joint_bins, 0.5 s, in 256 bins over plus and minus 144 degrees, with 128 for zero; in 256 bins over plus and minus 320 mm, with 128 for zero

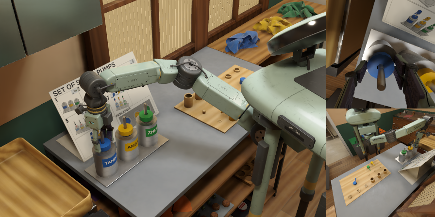R joints -25 114 -89 68 -68 100 58, 511 524 145, 0 0 -100, 60 -80 0, 56. Torso joints 609. Base. Camera -474 836 1042, 69 -40 -60, -51 -86 -3

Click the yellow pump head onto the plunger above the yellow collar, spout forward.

128 129 129 128 129 129 128 132 128 128 128 128
